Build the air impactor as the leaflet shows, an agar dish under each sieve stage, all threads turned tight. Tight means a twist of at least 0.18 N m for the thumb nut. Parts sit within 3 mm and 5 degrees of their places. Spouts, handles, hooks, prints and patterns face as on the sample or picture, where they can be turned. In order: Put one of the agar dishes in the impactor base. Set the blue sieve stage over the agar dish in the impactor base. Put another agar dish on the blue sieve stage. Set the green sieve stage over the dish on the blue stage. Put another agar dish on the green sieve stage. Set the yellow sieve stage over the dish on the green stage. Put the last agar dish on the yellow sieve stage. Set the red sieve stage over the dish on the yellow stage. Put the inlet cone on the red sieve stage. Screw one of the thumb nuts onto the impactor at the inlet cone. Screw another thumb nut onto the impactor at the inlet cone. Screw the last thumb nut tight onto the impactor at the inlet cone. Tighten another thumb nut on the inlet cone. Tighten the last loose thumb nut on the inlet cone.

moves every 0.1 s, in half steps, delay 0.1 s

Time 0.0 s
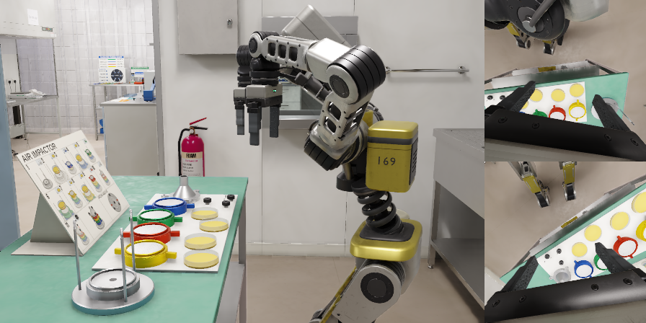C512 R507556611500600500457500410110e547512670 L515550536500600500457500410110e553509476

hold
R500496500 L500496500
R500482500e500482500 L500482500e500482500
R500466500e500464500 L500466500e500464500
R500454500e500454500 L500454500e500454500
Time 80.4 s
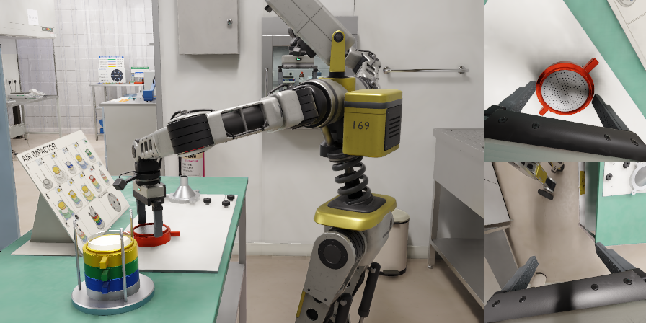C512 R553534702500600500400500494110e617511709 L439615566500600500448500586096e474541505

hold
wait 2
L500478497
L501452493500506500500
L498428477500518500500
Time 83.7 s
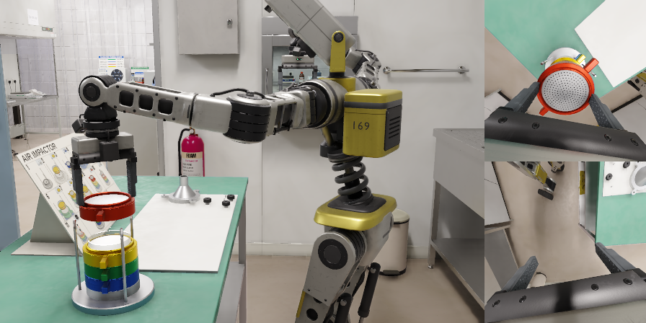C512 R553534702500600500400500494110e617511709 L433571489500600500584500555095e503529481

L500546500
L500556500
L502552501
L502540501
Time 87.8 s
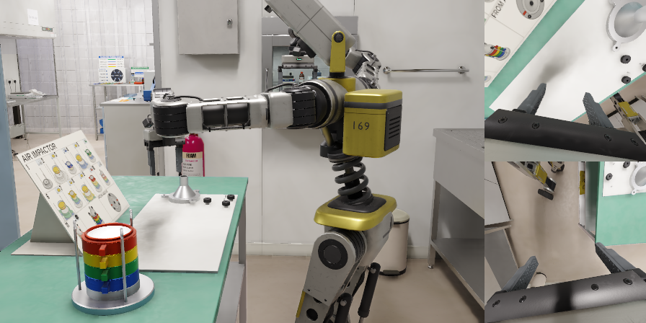C512 R553534702500600500400500494110e617511709 L446585608500600499587500550071e461536538

L513514607502502501494
L514514608
L514514608502502501495
L513514607
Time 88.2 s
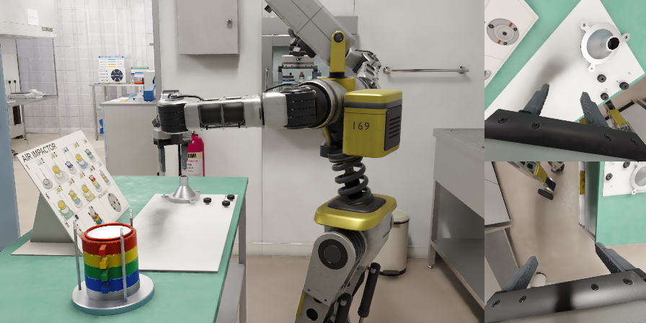C512 R553534702500600500400500494110e617511709 L449588631500600500587500549060e461537560

L511514603500502500496
L512514595
L509516577502502501500
L505518554
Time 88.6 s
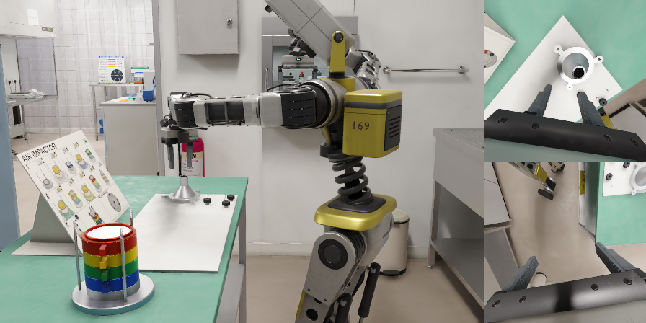C512 R553534702500600500400500494110e617511709 L451592653501600499588500548051e469537584

L501516530
hold
L499502502
hold
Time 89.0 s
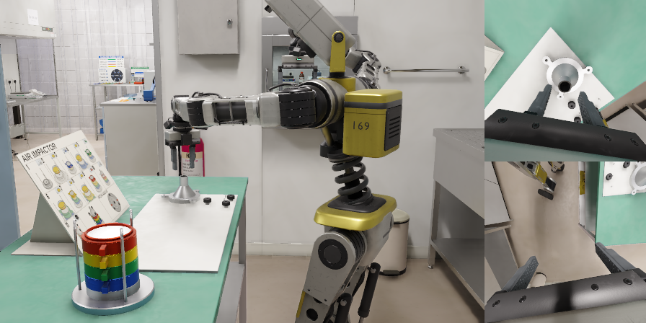C512 R553534702500600500400500494110e617511709 L452595661500600500588500547051e475538593

hold
hold
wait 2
L500514500
L500528500
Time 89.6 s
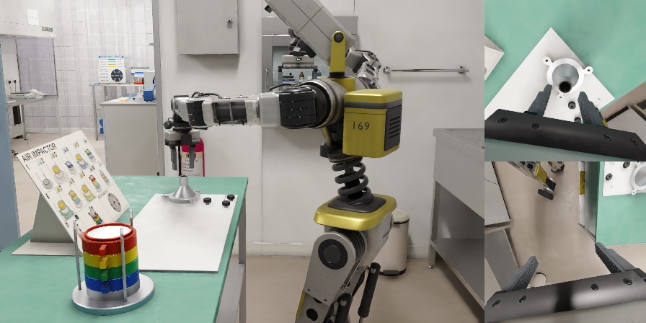C512 R553534702500600500400500494110e617511709 L452595661500600500588500547051e475539592

L500532500
L500528500
L501526498
L500526500
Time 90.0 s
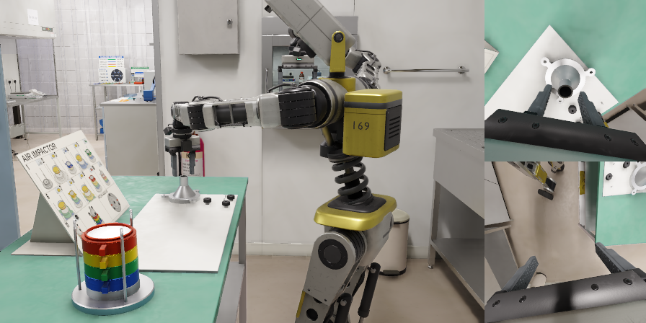C512 R553534702500600500400500494110e617511709 L452601661500600500588500547051e476541593

L500526500
L502524501
hold
L500504500
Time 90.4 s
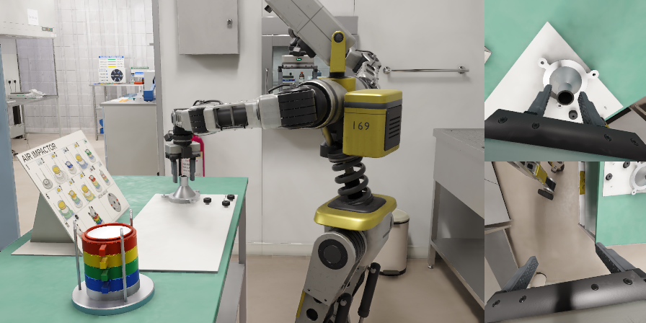C512 R553534702500600500400500494110e617511709 L452606661500600500588500547051e476544593

hold
L500500500500500500467
hold
hold
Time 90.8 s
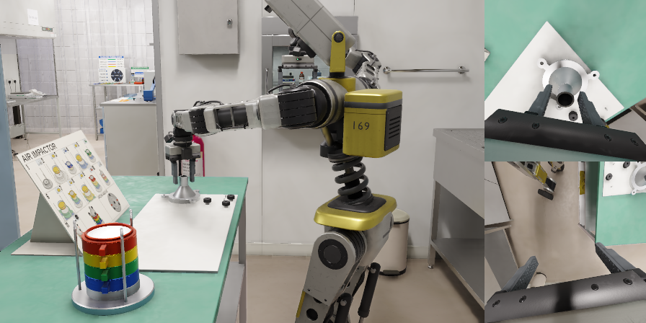C512 R553534702500600500400500494110e617511709 L452607661500600500588500547036e477544593

hold
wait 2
L500476500
L501450496
L496432473
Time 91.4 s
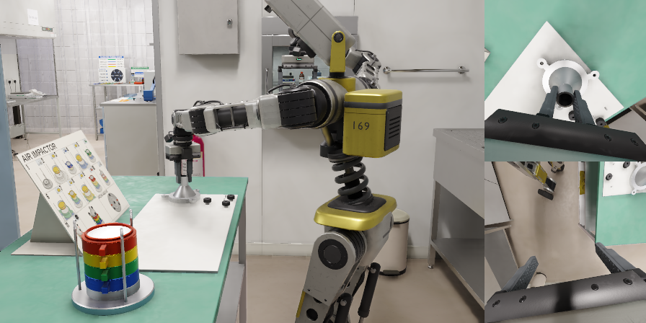C512 R553534702500600500400500494110e617511709 L452603661500600500588500547029e475542592

L492430447
L487442419500498500500
L488462402
L487472393500498497500
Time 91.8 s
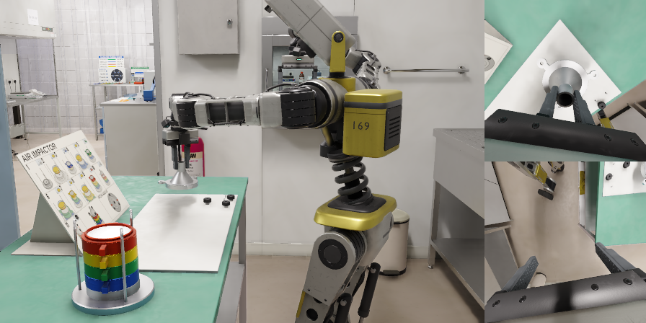C512 R553534702500600500400500494110e617511709 L451591651499600500588501547029e467537580

L487472393
L486472395498498499500
L487472393
L487472393500498500500
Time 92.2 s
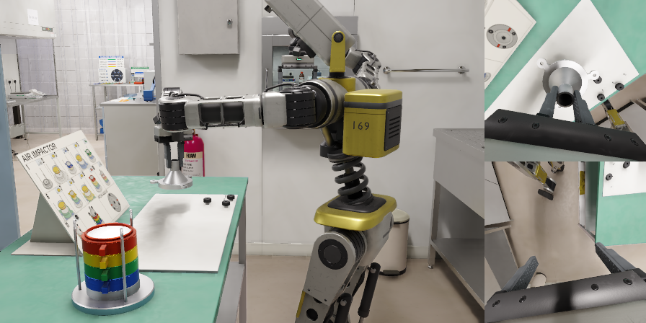C512 R553534702500600500400500494110e617511709 L448585628500600500588500548029e461536557

L487472393
L486472395498498499500
L486472395498498499500
L486472395
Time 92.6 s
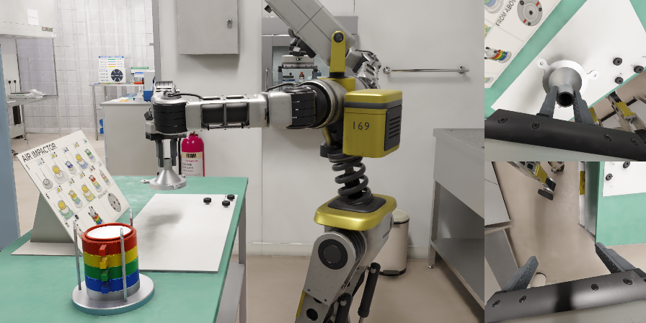C512 R553534702500600500400500494110e617511709 L446579605500600500587500549029e461534535

L486470395500498500500
L487472393
L488472396
L488472396498498499500
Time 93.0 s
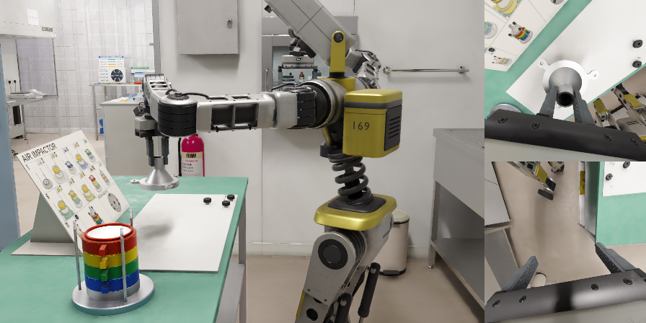C512 R553534702500600500400500494110e617511709 L443573582500600500586500551029e468532515

L488470396
L486470395
L486472395500498500500
L488474396
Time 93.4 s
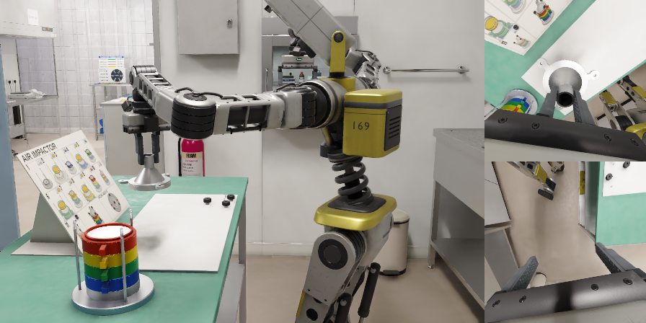C512 R553534702500600500400500494110e617511709 L440567556500600500586500551029e480530497

L488474396500498500500
L486478395
L487484393
L487490393500498500500
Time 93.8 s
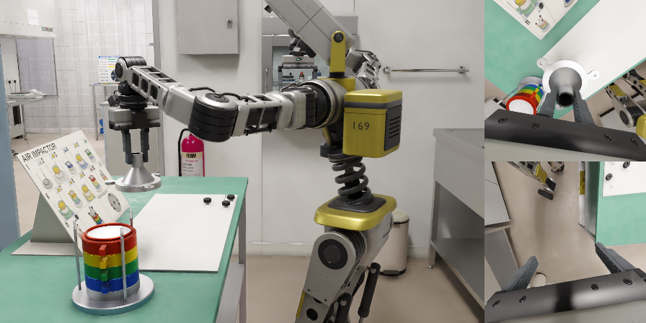C512 R553534702500600500400500494110e617511709 L438562537500600501585500552029e488530490

L486496392
L486500392
L487500393498498499500
L488500396e519504487
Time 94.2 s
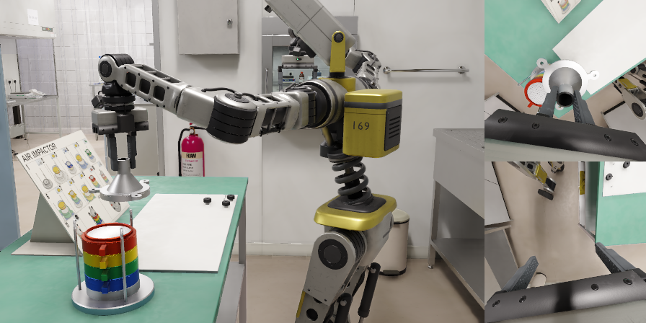C512 R553534702500600500400500494110e617511709 L435561513500600501585499553029e497530484

L488500402499498502500e513506490
L491506423
L494512448
L496510476
